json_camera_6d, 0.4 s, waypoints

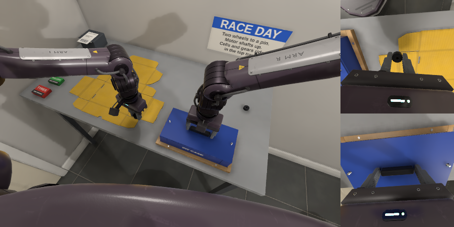R 117 68 615, 0 54 84, 92 32 -21, 88. L -148 8 679, 0 54 84, -85 -44 28, 25. Base. Head 7 57. Camera 639, 0 -54 -84
{"right": {"position": [0.117, 0.068, 0.615], "rotation": [0.385, -0.775, 0.501, 0.923, 0.323, -0.209], "gripper": 0.088}, "left": {"position": [-0.148, 0.008, 0.679], "rotation": [-0.520, 0.719, -0.462, -0.854, -0.437, 0.281], "gripper": 0.025}, "base": [0.000, 0.000, 0.000], "head": [0.121, 0.994]}

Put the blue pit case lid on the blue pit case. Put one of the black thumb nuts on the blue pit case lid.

{"right": {"position": [0.125, 0.045, 0.586], "rotation": [0.368, -0.781, 0.504, 0.930, 0.308, -0.201], "gripper": 0.048}, "left": {"position": [-0.132, 0.007, 0.672], "rotation": [-0.520, 0.719, -0.462, -0.854, -0.437, 0.281], "gripper": 0.001}, "base": [0.000, 0.000, 0.000], "head": [0.120, 0.994]}
